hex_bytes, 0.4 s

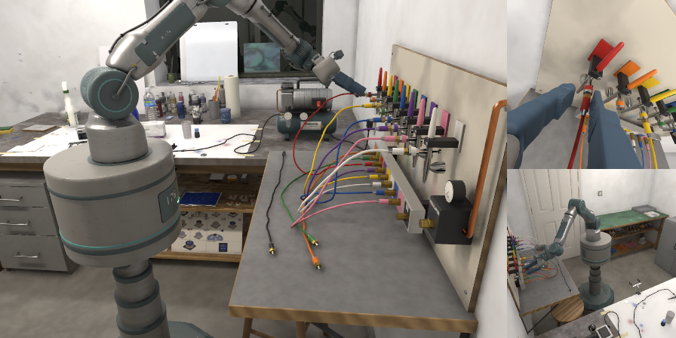R 350 251 1254, 81 50 -31, -17 -31 -94, 28. Base. Camera 1363, -2 38 92, 100 4 0

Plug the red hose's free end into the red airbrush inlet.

7EE826815800800800B13800800800
